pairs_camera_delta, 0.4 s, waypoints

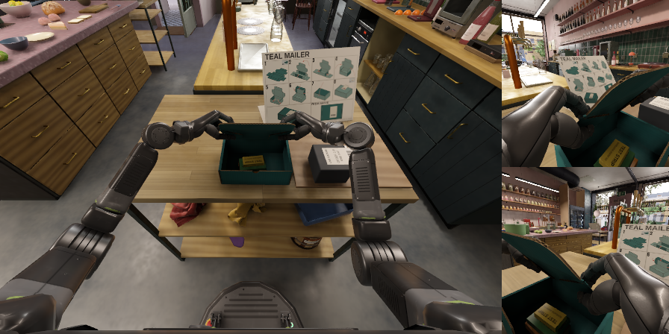R 96 -104 611, -75 36 56, -29 -93 21, 3, tips 15 39 123, 23 58 124, 7 58 124, -10 43 56, -22 42 51. L -57 -106 611, 75 37 55, -30 93 -21, 4, tips 15 -38 123, 24 -57 124, 7 -58 124, -10 -43 56, -22 -42 51. Base. Head 0 49. Camera 1399, 0 -64 -77

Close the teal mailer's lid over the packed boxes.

R: position x=-2 y=+24 z=+4 rotation rx=+15.6 ry=+0.1 rz=-0.9 grip=-3 thumb thumb_x=-3 thumb_y=+17 thumb_z=-7 index index_x=-1 index_y=-8 index_z=-3 middle middle_x=-1 middle_y=-10 middle_z=-5 ring ring_x=+0 ring_y=+0 ring_z=+0 little little_x=+0 little_y=+0 little_z=+0 | L: position x=-3 y=+25 z=+6 rotation rx=+15.3 ry=-0.2 rz=+0.6 grip=-4 thumb thumb_x=-2 thumb_y=-18 thumb_z=-8 index index_x=-2 index_y=+9 index_z=-3 middle middle_x=-1 middle_y=+11 middle_z=-6 ring ring_x=+0 ring_y=+1 ring_z=+0 little little_x=+0 little_y=+0 little_z=+0 | base forward=+0 left=+0 turn_left=+0.0 | head pan=+0.2 tilt=-0.1
